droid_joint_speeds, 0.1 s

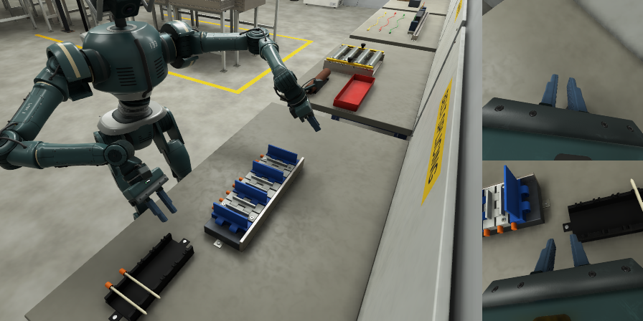R joints 60 52 -68 104 -132 58 39, 577 -218 80, 63 18 -75, 27 -96 0, 27. L joints 98 43 -106 76 -120 74 85, 643 374 148, 44 42 -79, 70 -71 1, 18. Torso joints 403. Base. Camera 1109 -450 707, -56 54 -62, 69 73 1

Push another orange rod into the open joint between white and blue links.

[0.07, 0.43, -0.08, -0.30, 0.57, -0.45, -0.64, 0.75, 0.00, 0.00, 0.00, 0.00, 0.00, 0.00, 0.00, 0.84, -0.002, 0.000, 0.000, 0.00]
